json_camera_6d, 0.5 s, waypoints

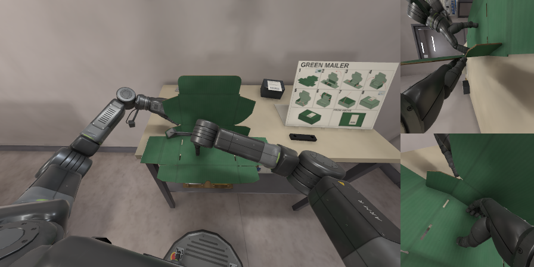R -10 52 617, -6 66 75, 3 -75 67, 70, tips 14 4 124, 21 90 126, 4 88 125, -12 90 122, -27 92 108. L -114 -102 681, 54 -5 84, -80 -33 50, 29, tips 54 -104 75, 27 -143 97, 4 -154 102, -18 -145 97, -40 -123 85. Base. Head 13 45. Camera 1385, -1 -68 -73
{"right": {"position": [-0.010, 0.052, 0.617], "rotation": [-0.998, -0.060, -0.023, 0.029, -0.746, 0.665], "gripper": 0.070, "thumb": [0.014, 0.004, 0.124], "index": [0.021, 0.090, 0.126], "middle": [0.004, 0.088, 0.125], "ring": [-0.012, 0.090, 0.122], "little": [-0.027, 0.092, 0.108]}, "left": {"position": [-0.114, -0.102, 0.681], "rotation": [-0.253, 0.943, 0.216, -0.804, -0.329, 0.496], "gripper": 0.029, "thumb": [0.054, -0.104, 0.075], "index": [0.027, -0.143, 0.097], "middle": [0.004, -0.154, 0.102], "ring": [-0.018, -0.145, 0.097], "little": [-0.040, -0.123, 0.085]}, "base": [0.000, 0.000, 0.000], "head": [0.229, 0.782]}

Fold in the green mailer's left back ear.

{"right": {"position": [-0.009, 0.059, 0.624], "rotation": [-0.998, -0.061, -0.023, 0.029, -0.732, 0.680], "gripper": 0.074, "thumb": [0.015, 0.005, 0.125], "index": [0.021, 0.089, 0.126], "middle": [0.004, 0.096, 0.126], "ring": [-0.012, 0.090, 0.122], "little": [-0.028, 0.092, 0.108]}, "left": {"position": [-0.114, -0.098, 0.678], "rotation": [-0.266, 0.940, 0.216, -0.800, -0.340, 0.495], "gripper": 0.028, "thumb": [0.056, -0.105, 0.072], "index": [0.027, -0.144, 0.097], "middle": [0.004, -0.154, 0.102], "ring": [-0.018, -0.144, 0.098], "little": [-0.040, -0.123, 0.086]}, "base": [0.000, 0.000, 0.000], "head": [0.228, 0.782]}
